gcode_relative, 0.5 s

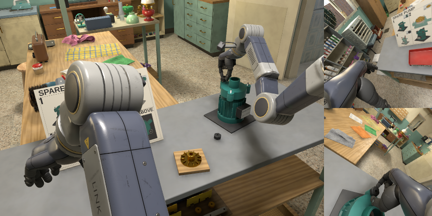R 483 -573 188, 1 1 -100, 74 -67 0, 16, tips 17 25 124, 15 68 125, 6 45 63, -10 43 56, -22 41 51. L 513 240 329, 0 0 -100, -100 -3 0, 96, tips 15 12 123, 21 -106 124, 4 -106 125, -13 -107 122, -28 -104 102. Base. Camera 224 432 667, 42 -73 -53, -88 -47 -4

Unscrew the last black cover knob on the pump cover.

T1 G91 G1 X0.7 Y-0.3 Z-3.6 A0.3 B0.4 C-59.3 S16.0
T1 M100 (thumb) -0.8 -1.5 0.0
T1 M100 (index) 0.0 1.3 0.1
T1 M100 (middle) 0.0 -1.4 5.2
T1 M100 (ring) 0.4 0.1 3.4
T1 M100 (little) -0.9 0.9 1.0
T2 G91 G1 X0.1 Y0.3 Z-0.1
